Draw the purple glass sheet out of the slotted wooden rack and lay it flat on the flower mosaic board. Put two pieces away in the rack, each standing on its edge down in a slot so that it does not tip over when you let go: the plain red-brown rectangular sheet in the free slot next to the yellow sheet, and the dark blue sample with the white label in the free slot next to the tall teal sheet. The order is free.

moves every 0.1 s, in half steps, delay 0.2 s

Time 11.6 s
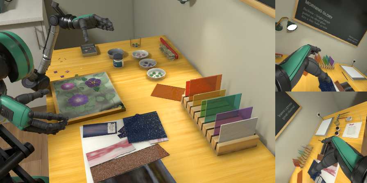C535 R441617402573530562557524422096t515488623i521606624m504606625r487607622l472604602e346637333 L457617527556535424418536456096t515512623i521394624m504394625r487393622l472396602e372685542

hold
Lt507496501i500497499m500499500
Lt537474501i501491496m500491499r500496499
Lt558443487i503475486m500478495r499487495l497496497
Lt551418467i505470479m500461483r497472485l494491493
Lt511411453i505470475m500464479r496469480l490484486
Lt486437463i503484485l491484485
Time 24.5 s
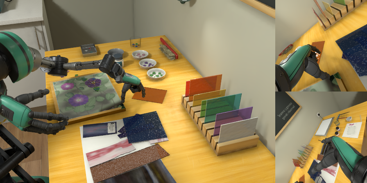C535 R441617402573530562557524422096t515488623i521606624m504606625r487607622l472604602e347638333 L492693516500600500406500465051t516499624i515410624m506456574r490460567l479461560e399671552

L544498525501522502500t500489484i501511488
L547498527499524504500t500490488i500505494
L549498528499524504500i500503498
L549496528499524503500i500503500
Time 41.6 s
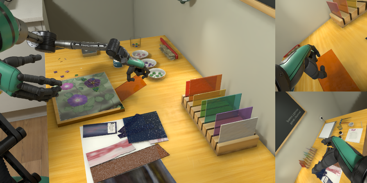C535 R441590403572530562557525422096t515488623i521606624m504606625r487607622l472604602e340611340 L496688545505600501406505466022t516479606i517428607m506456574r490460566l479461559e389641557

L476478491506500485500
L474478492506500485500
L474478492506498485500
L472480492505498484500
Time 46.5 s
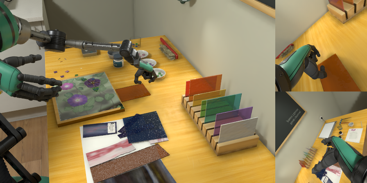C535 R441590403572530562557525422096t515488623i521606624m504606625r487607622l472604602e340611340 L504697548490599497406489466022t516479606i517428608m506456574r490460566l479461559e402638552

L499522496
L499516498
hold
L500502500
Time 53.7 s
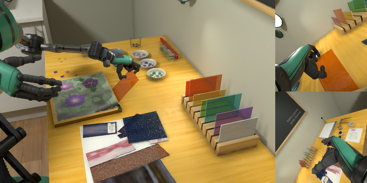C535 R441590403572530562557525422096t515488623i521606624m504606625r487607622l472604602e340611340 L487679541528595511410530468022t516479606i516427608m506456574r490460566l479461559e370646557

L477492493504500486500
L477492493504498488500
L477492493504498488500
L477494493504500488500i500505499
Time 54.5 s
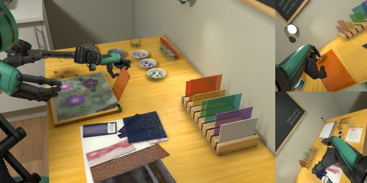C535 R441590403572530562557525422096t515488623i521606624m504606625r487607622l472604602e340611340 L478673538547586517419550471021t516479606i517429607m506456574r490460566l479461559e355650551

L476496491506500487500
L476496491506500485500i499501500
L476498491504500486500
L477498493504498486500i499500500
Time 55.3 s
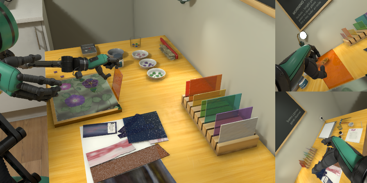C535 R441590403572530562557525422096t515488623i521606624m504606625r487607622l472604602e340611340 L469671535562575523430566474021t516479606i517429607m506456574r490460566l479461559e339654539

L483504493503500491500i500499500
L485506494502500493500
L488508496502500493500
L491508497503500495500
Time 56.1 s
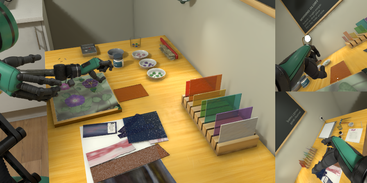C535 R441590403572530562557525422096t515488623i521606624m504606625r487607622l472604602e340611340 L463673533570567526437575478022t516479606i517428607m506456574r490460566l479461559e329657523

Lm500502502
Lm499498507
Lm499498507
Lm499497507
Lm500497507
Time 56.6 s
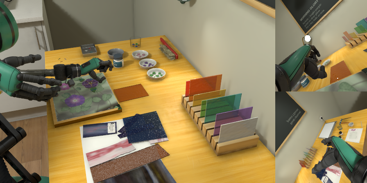C535 R441590403572530562557525422096t515488623i521606624m504606625r487607622l472604602e340611340 L463673533570567526437575478023t516479606i517427607m505456580r490460566l479461559e329657522

Lm500496507
Lm500496507
Lm500495507
Lm500495507
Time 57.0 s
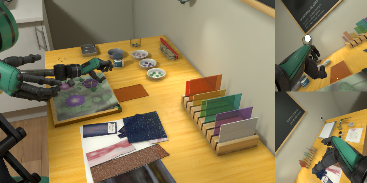C535 R441590403572530562557525422096t515488623i521606624m504606625r487607622l472604602e340611340 L463673533570567526437575478025t516479606i517427607m505452588r490460566l479461559e329657522

Lm499494507
Lm499494507
Lm500493506
Lm500493506
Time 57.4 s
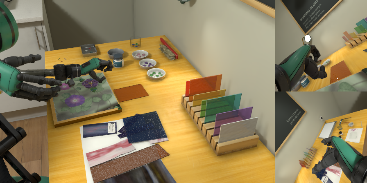C535 R441590403572530562557525422096t515488623i521606624m504606625r487607622l472604602e340611340 L463673533570567526437575478027t516479606i518427607m505447595r490460566l479461559e329657522

L503500501m500492506e505498515
L509502503497500505500m500492506
L521508508494500513500m500492505
L534514512492500520500m500491505
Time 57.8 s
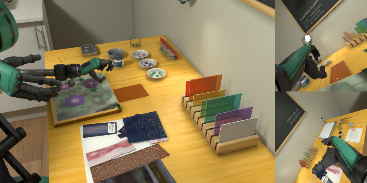C535 R441590402572530562557525422096t515488623i521606624m504606625r487607622l472604602e340611340 L463673533570567526437574477031t516479606i517427607m504439603r490460566l479461559e329657524

L542518513492502526500m501491505
L545520515490502528500m501490504
L547520516489500529500m501490504
L547518516490500528500m501490503
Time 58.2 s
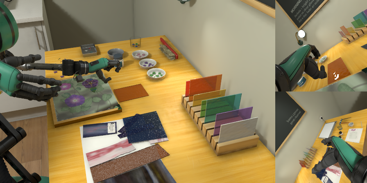C535 R441590403572530562557525422096t515488623i521606624m504606625r487607622l472604602e340611340 L471677536558578521426562474037t516479606i517427607m504428610r490460566l479461559e339655538

L547518514490500528500m500489503e581474553
L545520515489500529500m500489502e581472547
L546520516489500529500m500489501e579474535
L547520516489500529500m500489501
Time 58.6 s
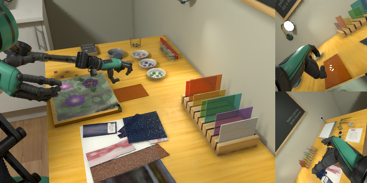C535 R441590403572530562557525422096t515488623i521606624m504606625r487607622l472604602e340611340 L481682539538592514414540469044t516479606i517428607m504413614r490460566l479461559e361650553

L547518516490502528500m500488500
L547520516490502528500m500488500
L547520516490500528500m500488499
L548520518490500528500m500489498
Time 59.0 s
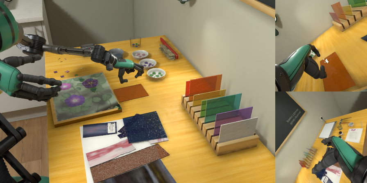C535 R441590403572530562557525422096t515488623i521606624m504606625r487607622l472604602e340611340 L490687542520598507408521467050t516479606i517428607m504400615r490460566l479461559e374646557

L546518516490500527500m500491499
L539514515490500522500m500493500
L526508508494500513500m500495501
L512504504498500507500m500496500
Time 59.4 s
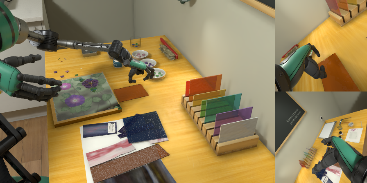C535 R441590403572530562557525422096t515488623i521606624m504606625r487607622l472604602e340611340 L499691546499600500406499466057t516479606i517428607m504387614r490460566l479461559e391640557

L503502501m500496500
Lm500496500
Lm500496500
Lm500496500
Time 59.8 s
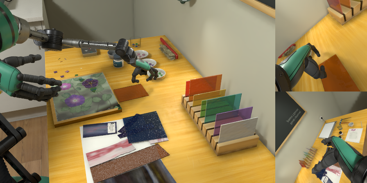C535 R441590403572530562557525422096t515488623i521606624m504606625r487607622l472604602e340611340 L501692547493600498406493466061t516479606i517428607m504379614r490460566l479461559e398638555

Lm500496500
L500500500m501496500
L500504500m501496500
L500510500m500496500
L500516500m500496500
L500520500m500496500
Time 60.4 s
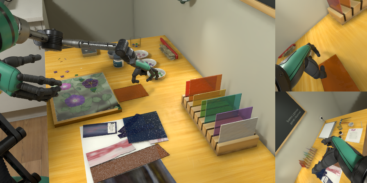C535 R441590403572530562557525422096t515488623i521606624m504606625r487607622l472604602e340611340 L502694547494600498406493466064t516479606i517428607m505373614r490460566l479461559e398638555

L500522500m500496499
L500522500m500496499
L500522500m500495499
L500522500498500501500m500496499
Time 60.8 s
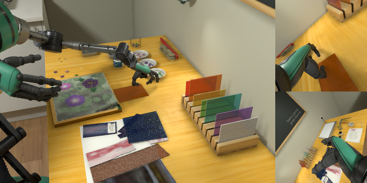C535 R441590403572530562557525422096t515488623i521606624m504606625r487607622l472604602e340611340 L502698547494600498406493466067t516479606i517428607m505367614r490460566l479461559e398640553

L499518498m500496498
L500512500m500495498
L500506500
Lm500497499
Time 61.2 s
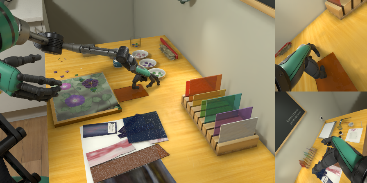C535 R441590403572530562557525422096t515488623i521606624m504606625r487607622l472604602e340611340 L502702546493600497406493466070t516479606i517428607m505361611r490460566l479461559e398641552

Lm500497498
Lm500496498
hold
Lm500497498
Lm500496497
L497500499501498497500
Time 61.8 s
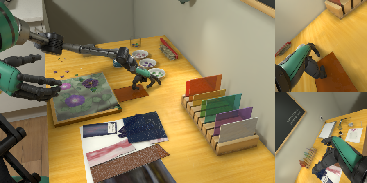C535 R441590403572530562557525422096t515488623i521606624m504606625r487607622l472604602e340611340 L502703546493600497406493466073t516479606i517428607m505355608r490460566l479461559e398641552

L496500499m500497498
L496502499m500497498
Lm500497498
L496502501m500497497
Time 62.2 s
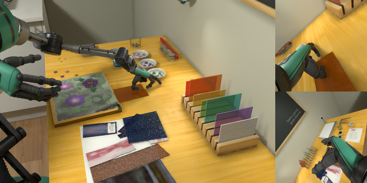C535 R441590403572530562557525422096t515488623i521606624m504606625r487607622l472604602e340611340 L501703546494600498406494465076t516479606i517428607m504350605r490460566l479461559e397642552

hold
hold
hold
L499502498
L499506498
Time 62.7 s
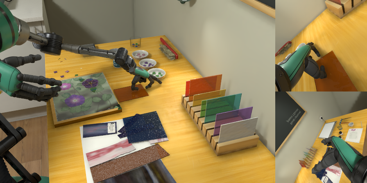C535 R441590403572530562557525422096t515488623i521606624m504606625r487607622l472604602e340611340 L501703546494600498406494465077t516479606i517428607m504347602r490460566l479461559e397642552

L500510500
L500510500
L500512500
L500500500i500499501
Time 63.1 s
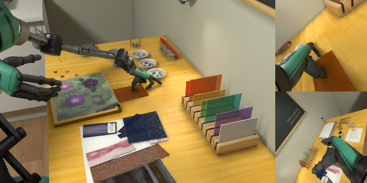C535 R441590403572530562557525422096t515488623i521606624m504606625r487607622l472604602e340611340 L501705546495600498406494465077t516479606i517428607m504347602r490460566l479461559e397642552

hold
hold
hold
hold
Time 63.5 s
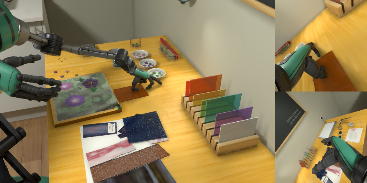C535 R441590403572530562557525422096t515488623i521606624m504606625r487607622l472604602e340611340 L501705546494600498406494465077t516479606i517428607m504347602r490460566l479461559e397642552

hold
hold
L496502499
L493502498
L491502497500500500500
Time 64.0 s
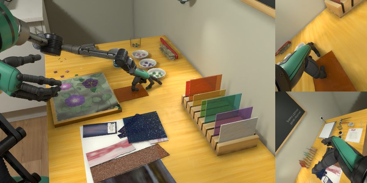C535 R441590403572530562557525422096t515488623i521606624m504606625r487607622l472604602e340611340 L501705546495600498406494465077t516479606i517428607m504347602r490460566l479461559e397642552

L488502496
L488502496500500500500
L491504497
L491504497
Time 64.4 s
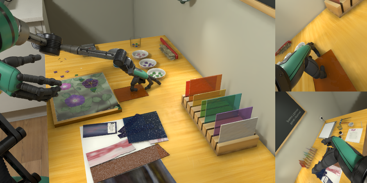C535 R441590403572530562557525422096t515488623i521606624m504606625r487607622l472604602e340611340 L499705546495600498406495466078t516479606i517427607m504347602r490460566l479461559e395642552

L489502497
L489502497
L490504495
L490504495
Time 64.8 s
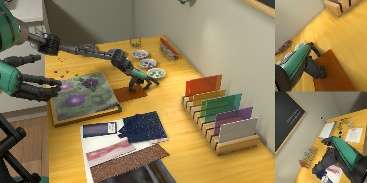C535 R441590403572530562557525422096t515488623i521606624m504606625r487607622l472604602e340611340 L497705545495600498406495466078t516479606i517427607m504347602r490460566l479461559e393643553

L488504496
L491504497
L503500501500500500500
L503500501
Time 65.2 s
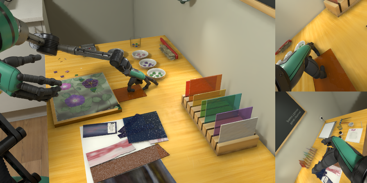C535 R441590403572530562557525422096t515488623i521606624m504606625r487607622l472604602e340611340 L496704544496600498406495466080t516479606i516422608m504347602r490460566l479461559e391643554

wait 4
L497500499
hold
L496502499
hold
hold
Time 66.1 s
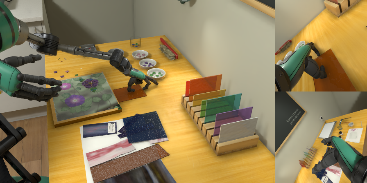C535 R441590403572530562557525422096t515488623i521606624m504606625r487607622l472604602e340611340 L496704544496600498406495465079t516479606i516424608m504347602r490460566l479461559e392643554

L497502499
L497500499
L496496499
L496490499
L496486499
L496480499
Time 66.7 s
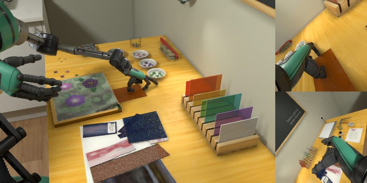C535 R441590403572530562557525422096t515488623i521606624m504606625r487607622l472604602e340611340 L496703544496600498406495466080t516479606i516423609m504347602r490460566l479461559e391643554

L493476498
L492474496
L492476496
L491478497501500497500
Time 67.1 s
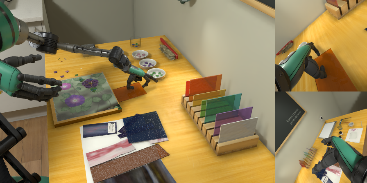C535 R441590403572530562557525422096t515488623i521606624m504606625r487607622l472604602e340611340 L495699544496600498406496466080t516479606i516422609m504347602r490460566l479461559e391641556

L491478497503500495500
L491480497502500493500
L491482497502500493500
L493486498
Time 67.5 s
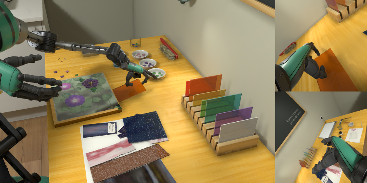C535 R441590403572530562557525422096t515488623i521606624m504606625r487607622l472604602e340611340 L494695544499600499406499466080t516479606i516421609m504347602r490460566l479461559e389641557

L493492498501500497500
L496496499
hold
L496500499
